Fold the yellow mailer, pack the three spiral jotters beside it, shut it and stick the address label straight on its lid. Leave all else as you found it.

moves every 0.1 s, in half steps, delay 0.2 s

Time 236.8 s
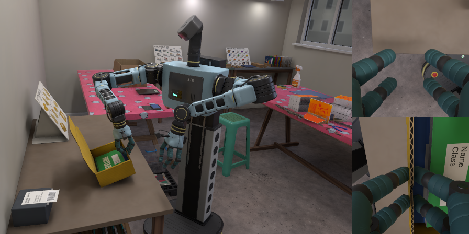C519 R449654553522597509410523464000t518494630i519507631m481507631r481494631e407588617 L500640506476597490462500593030t519523631i519477631m481476631r481523631e583557504

R483460494509500473500
R480462493510500475500
R477466491512500474500
R477468491512500474500
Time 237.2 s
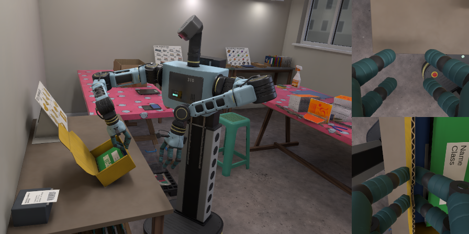C519 R447647552537592515415540465000t518494630i519507631m481507631r481494631e407587618 L500640506476597490462500593030t519523631i519477631m481476631r481523631e583557504

R475470490509502473500
R475474490510500475500
R473478491510500475500
R472480489510500475500i500473483
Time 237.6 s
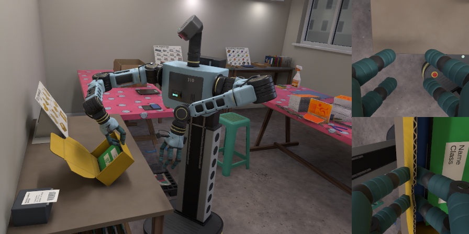C519 R443641551551583521423555469000t518494630i519507631m481507631r481494631e407587616 L500640506476597490462500593030t519523631i519477631m481476631r481523631e583557504

R472482489509500473500
R472486489510500475500
R476490492509500477500
R483492494507500485500
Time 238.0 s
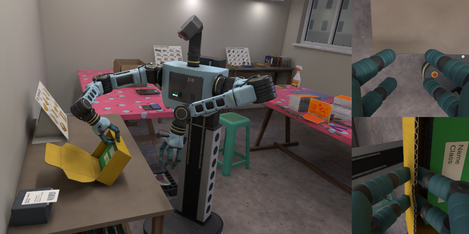C519 R438638549564573526433569473000t518494630i519507631m481507631r481494631e409589611 L500640506476597490462500593030t519523631i519477631m481476631r481523631e583557504

R490494497503500490500
hold
hold
hold
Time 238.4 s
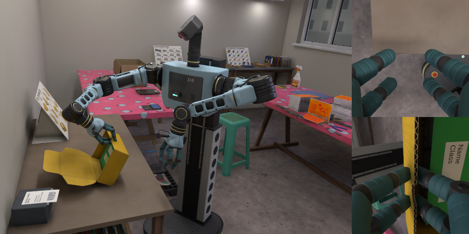C519 R435637547570565528440576476000t518495630i519507631m481507631r481494631e411590607 L500640506476597490462500593030t519523631i519477631m481476631r481523631e583557504

hold
R508498503498500507500
R515500507496500512500t500514492i500473482m500472481
R526502512492500518500
R536504516491500521500
